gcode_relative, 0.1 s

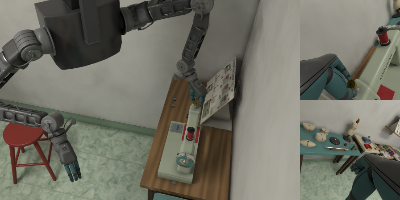R 373 -258 270, 0 0 -100, 100 -1 0, 96, tips 15 -12 123, 21 106 124, 4 106 125, -13 107 122. L 334 447 273, 3 0 -100, -97 -26 -3, 9, tips 15 -29 124, 15 -61 126, 6 -44 69, -10 -40 61. Base. Camera 1165 -375 1355, -62 39 -68, 52 85 2

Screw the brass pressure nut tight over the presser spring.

T2 G91 G1 X0.3 Y-0.4 Z-0.1 A0.4 B-0.2 C-7.9 S0.0
T2 M100 (thumb) -0.6 0.5 0.9
T2 M100 (middle) 0.0 -0.1 -1.1
T2 M100 (ring) 0.0 -1.0 -1.0
